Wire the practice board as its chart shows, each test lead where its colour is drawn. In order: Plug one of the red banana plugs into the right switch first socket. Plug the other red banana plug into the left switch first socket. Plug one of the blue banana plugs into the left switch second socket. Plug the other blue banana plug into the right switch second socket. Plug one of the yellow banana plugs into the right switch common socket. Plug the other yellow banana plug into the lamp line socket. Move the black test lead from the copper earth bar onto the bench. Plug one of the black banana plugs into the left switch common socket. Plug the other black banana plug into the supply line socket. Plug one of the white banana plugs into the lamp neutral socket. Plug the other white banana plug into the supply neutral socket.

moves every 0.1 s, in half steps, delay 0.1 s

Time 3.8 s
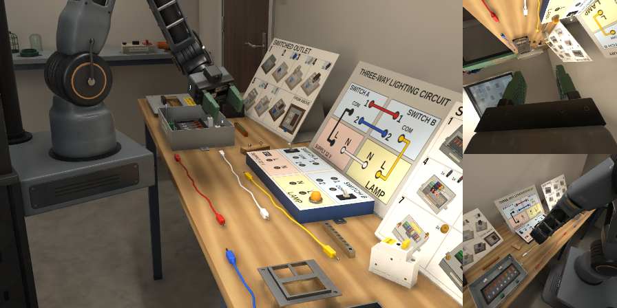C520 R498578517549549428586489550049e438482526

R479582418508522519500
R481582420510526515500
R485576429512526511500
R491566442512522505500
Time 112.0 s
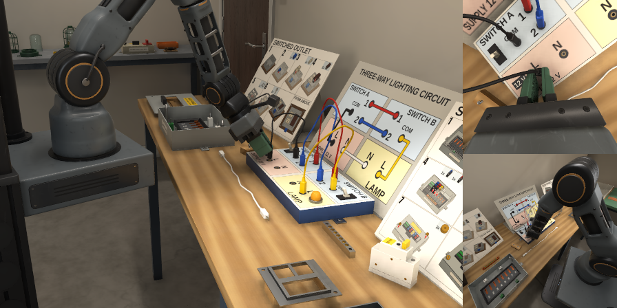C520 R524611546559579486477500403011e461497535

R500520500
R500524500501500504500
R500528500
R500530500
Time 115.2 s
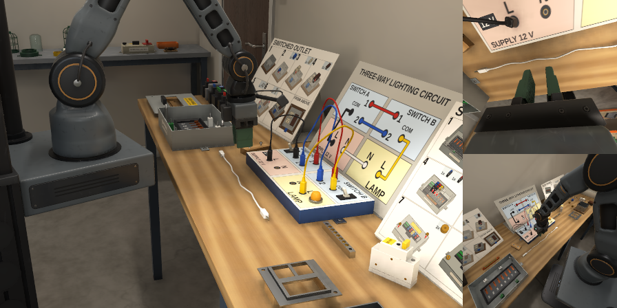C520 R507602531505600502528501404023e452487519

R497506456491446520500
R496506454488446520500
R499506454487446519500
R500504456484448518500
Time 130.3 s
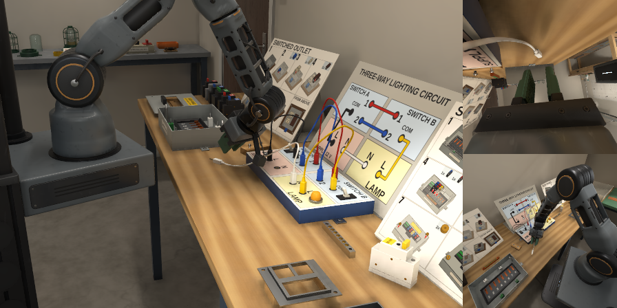C520 R497611554454572553424500435023e475504520

R479538525
R483538520499502498500
R487532513
R492524506
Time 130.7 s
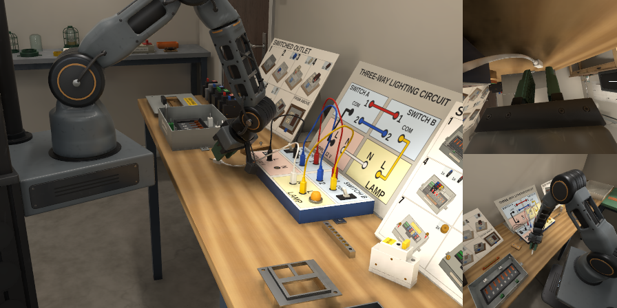C520 R493619559455572553424500435023e477508523

R497516503
R501508502
R500504500
R500504500500500500503
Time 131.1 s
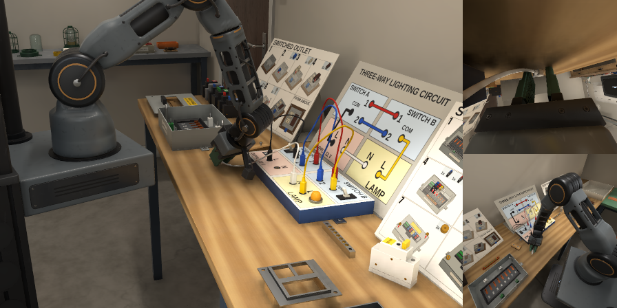C520 R492622560455572553423500436022e479510525

hold
R500504500500500500477
hold
hold
hold
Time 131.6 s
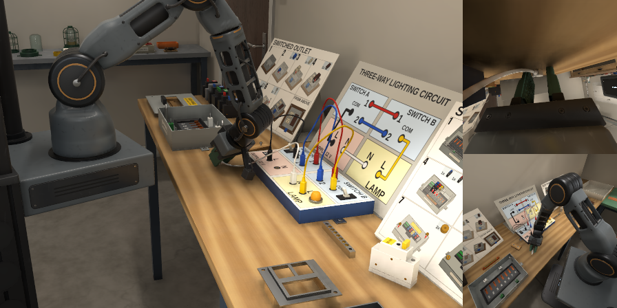C520 R492622559455572553424501435025e479510524

hold
R499504498
hold
hold
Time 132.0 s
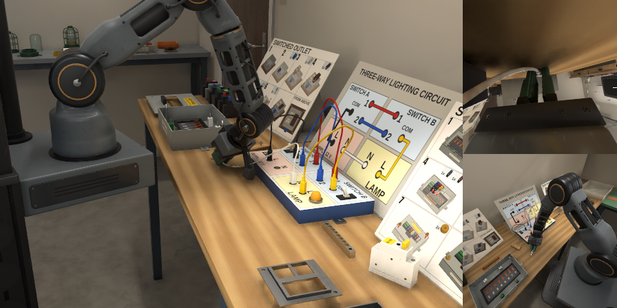C520 R492622560456572554424501436011e479510525

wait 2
R498490494496500498500
R500478487492502496500
R504470473484504487500
R509470461475504479500
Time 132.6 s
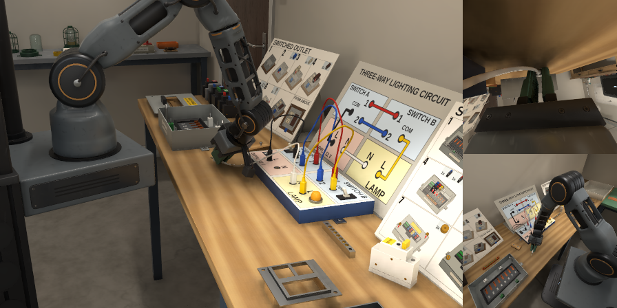C520 R492620559457574552423500436011e477508524

R516474450464502472500
R522478451458498468500
R529480460456492466500
R535482471458486465500
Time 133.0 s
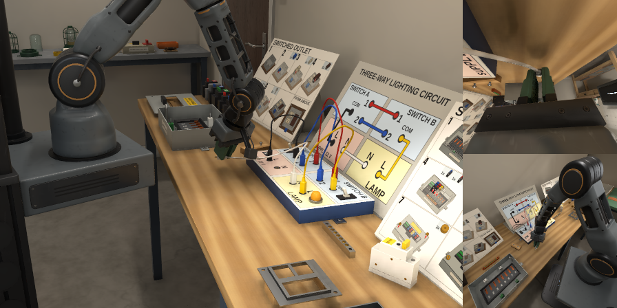C520 R495615549474591533422500437011e467497522

R540482480459480464500
R543480486462476464500
R545480486464476462500
R544482484465476461500
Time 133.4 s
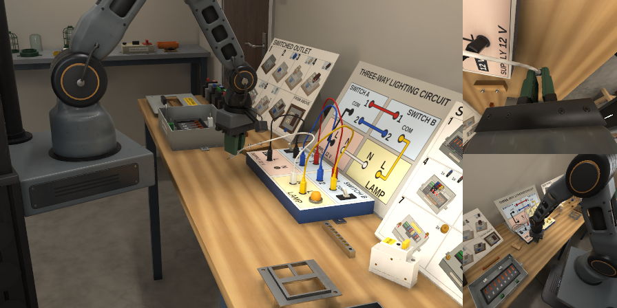C520 R503610544497600503431500427011e459492525

R542484481467476460500
R542484478471478459500
R539484478475476461500
R538486477477474462500
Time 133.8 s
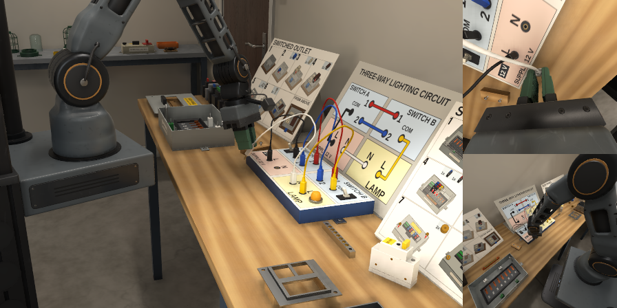C520 R512606541527595482444500417011e455490528

R536488478481472464500
R536490478483472464500
R535492479487472469500
R534496482490474472500
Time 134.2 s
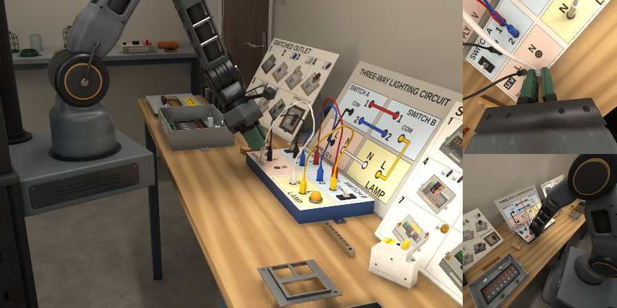C520 R520604536554581478462500408011e455490528

R533502486493480479500
R528510490496488485500
R518512493499494493500
R509510498
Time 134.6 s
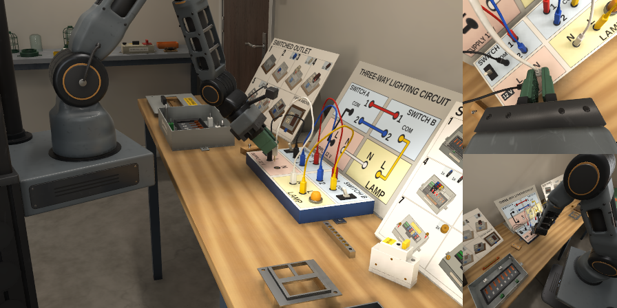C520 R527604533569570482475500403011e459493528

hold
R500502500
hold
hold
hold
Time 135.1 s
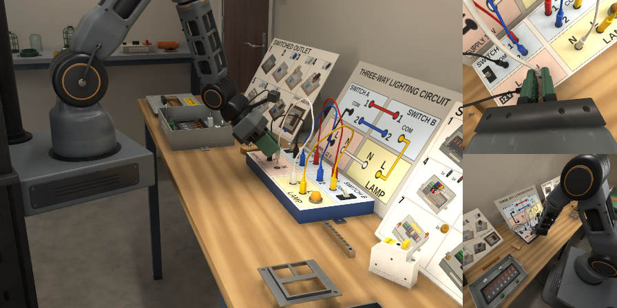C520 R528606533570570483476501403011e461494528

R500504500
R500508500
R500510500
R498510501
R500510500
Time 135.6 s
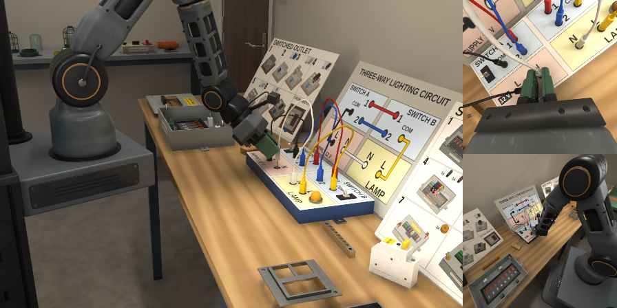C520 R528607532570570483476500403011e462495528

R500510500
R500510500
R500510500
R500512500
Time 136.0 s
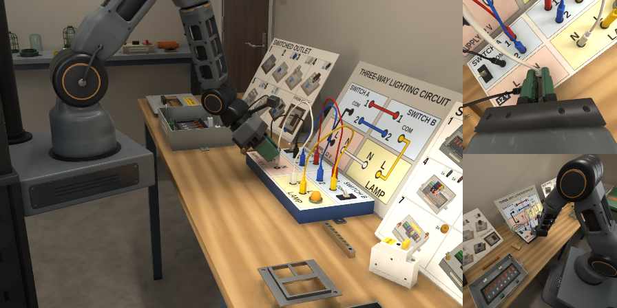C520 R528609533570569483476501403011e464496529

R500514500
R500514500
R500512500
R500516500498500501500
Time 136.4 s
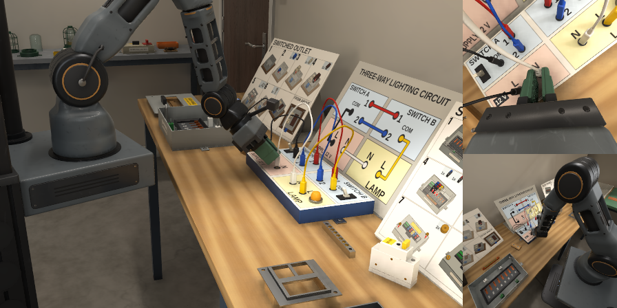C520 R527611533570569483476501403011e465498530

R500520500
R502522499
R502522499
R500522500
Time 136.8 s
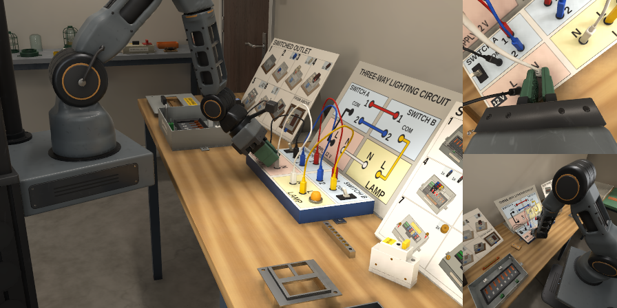C520 R528612533571568483476500403011e466499531

R500526500
R500528500
R503502500500500500500
hold
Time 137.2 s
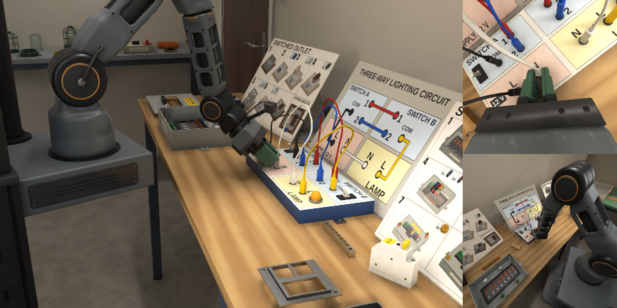C520 R528613533573566482476500403011e467500531

hold
hold
hold
hold
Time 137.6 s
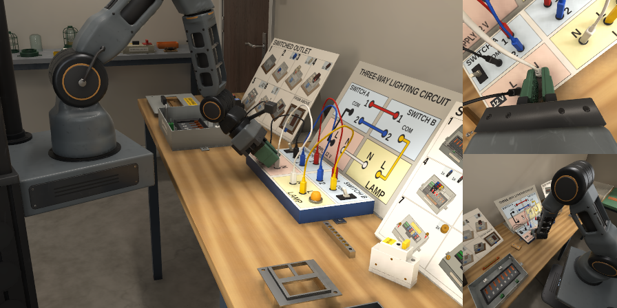C520 R528613533572567482476500403011e467500531

hold
R503500500500500500512
hold
hold
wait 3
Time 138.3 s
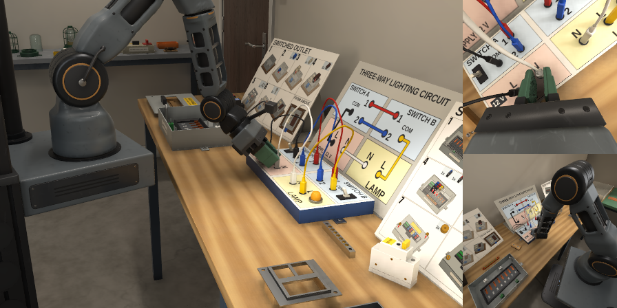C520 R528613533572567482476500403020e467500531

R497498503
R483488504500500503500
R464474507499500506506
R448454506503500513500
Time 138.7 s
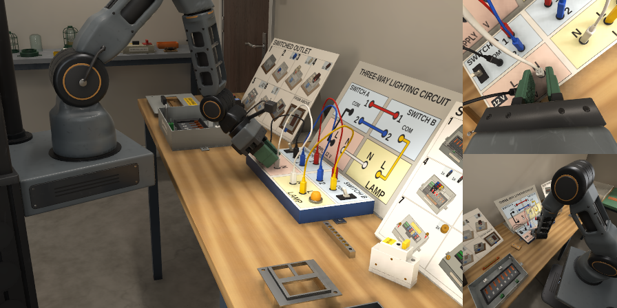C520 R527612533572567482476500403023e465498531

R444442505505500522512
R448440499506500526500
R455444499507500528515
R465450498507500528500
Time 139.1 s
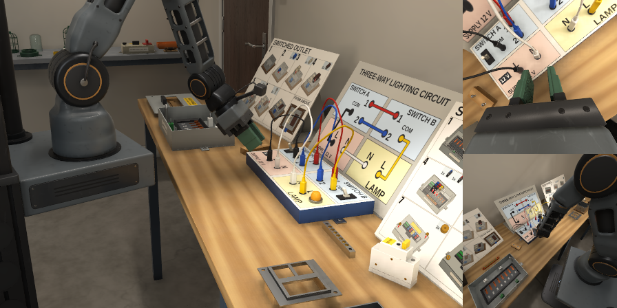C520 R515601534562577484476499403032e450487526

R470456499508500525504
R475460498506500523500
R476462496505500522507
R475458495505500525500
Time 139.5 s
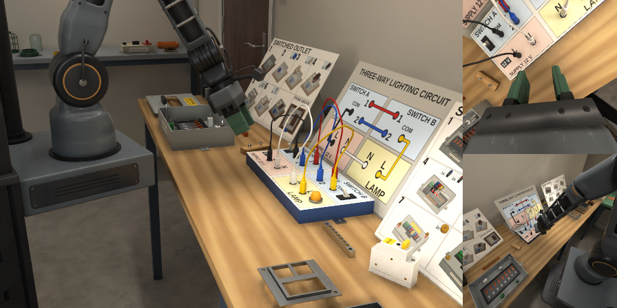C520 R508591533547587488476500403042e437481518

R469450494509500529500
R465444495510500534507
R464438494511500538500
R466438494511500538504
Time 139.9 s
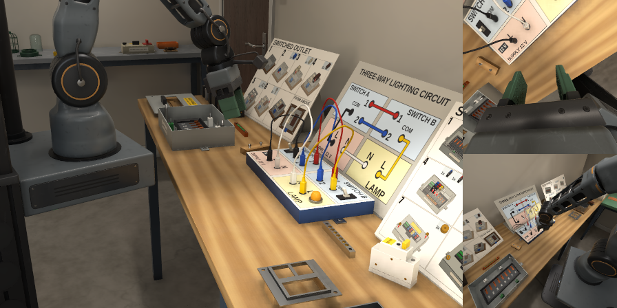C520 R503582532532594492476500403053e427478513

R473450496508500532500
R482466497505500522500
R490484498502500512500
hold
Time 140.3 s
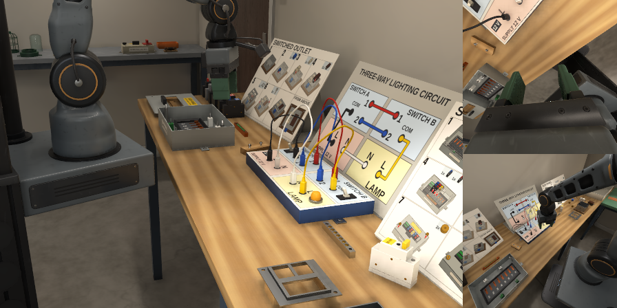C520 R496570531507600498476500403060e423478511

R499500498500500503500
hold
hold
hold
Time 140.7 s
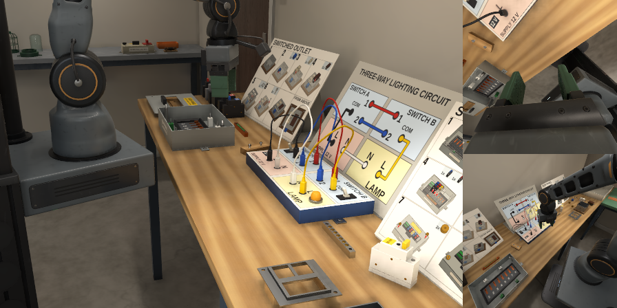C520 R496569530505600499476500403060e423478511

hold
hold
hold
hold
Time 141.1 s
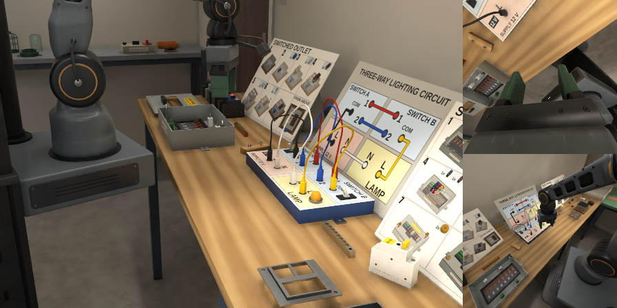C520 R496569530505600499476500403060e423478511

hold
hold
hold
hold
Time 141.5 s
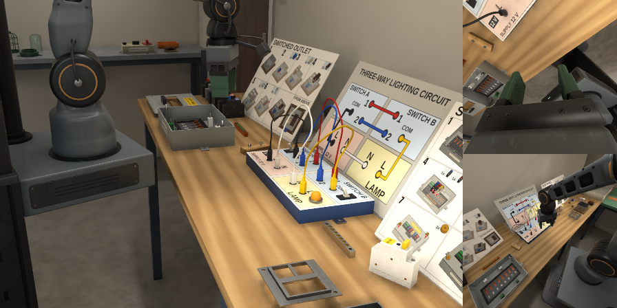C520 R496569530505600499476500403060e423478511

done
